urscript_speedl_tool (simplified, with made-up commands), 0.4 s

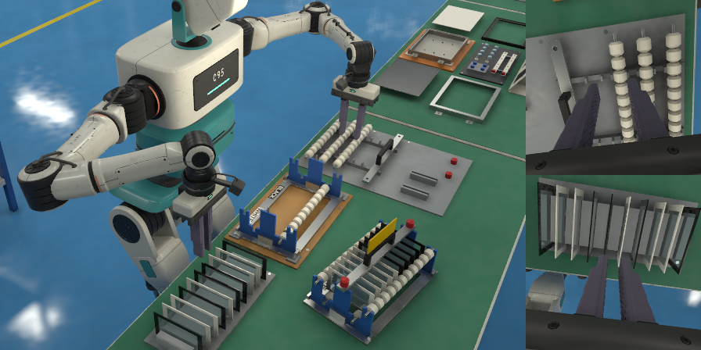R -107 942 999, 0 100 0, -51 0 -86, 15. L 287 997 1569, 0 100 -1, -86 0 50, 37. Base. Camera 1116, 2 60 80, 100 -3 0

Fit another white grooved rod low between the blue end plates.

right: speedl(in_tool([0.000, 0.000, 0.000, 0.00, 0.00, 0.00]), a=5)
right: rq_move(225)
left: speedl(in_tool([-0.174, 0.022, 0.102, 0.00, -0.01, 0.01]), a=5)
left: rq_move(181)
set_base([0.000, 0.000, 0.000])
